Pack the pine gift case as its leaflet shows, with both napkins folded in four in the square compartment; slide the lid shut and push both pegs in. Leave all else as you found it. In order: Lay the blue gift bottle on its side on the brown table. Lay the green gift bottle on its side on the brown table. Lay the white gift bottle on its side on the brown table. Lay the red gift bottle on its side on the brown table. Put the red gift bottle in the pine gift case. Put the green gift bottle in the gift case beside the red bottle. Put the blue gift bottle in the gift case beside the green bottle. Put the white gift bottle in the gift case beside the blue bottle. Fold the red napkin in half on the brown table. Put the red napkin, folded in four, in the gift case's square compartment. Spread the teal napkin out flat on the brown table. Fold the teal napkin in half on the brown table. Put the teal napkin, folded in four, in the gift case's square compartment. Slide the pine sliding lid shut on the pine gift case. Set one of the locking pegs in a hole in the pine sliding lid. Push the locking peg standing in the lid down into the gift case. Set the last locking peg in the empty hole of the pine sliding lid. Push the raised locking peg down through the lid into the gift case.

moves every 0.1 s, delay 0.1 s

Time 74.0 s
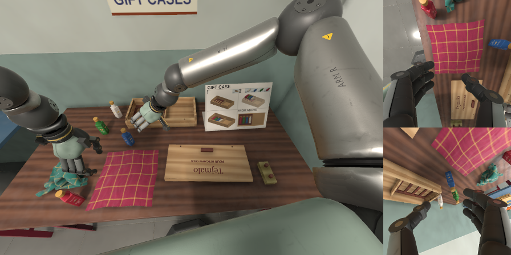C550 R445616357444579525445487418066t500457645i523540646m500540646r477540646e553518329 L412612306500600499507501600055t500538645i523466646m500466646r477466646e369513252 E488550

R466537509511492507500 L490536493501482500500e487530500
R465538509511491507500e477550508 L491531493500484500500e491525501
R467539510510492506500e479554505 L494522495500489500500e494519501
R471543510508494505500e479557501 L498512497500494501500e496511501
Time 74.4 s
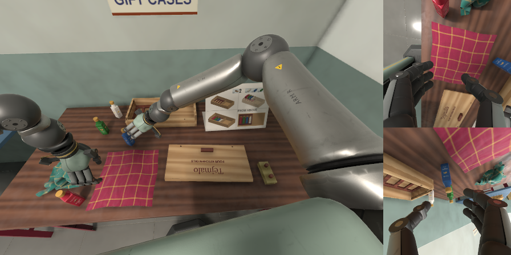C550 R431630361435570529455494411065t500457645i523540646m500540646r477540646e543536333 L408626304500600500484500599056t500538645i523465646m500465646r477465646e365525252 E488550

R476543508506495504500e480554497
R485539505504497502500e483545495
R492530503e486531494
R497516501e491516496 L501499498
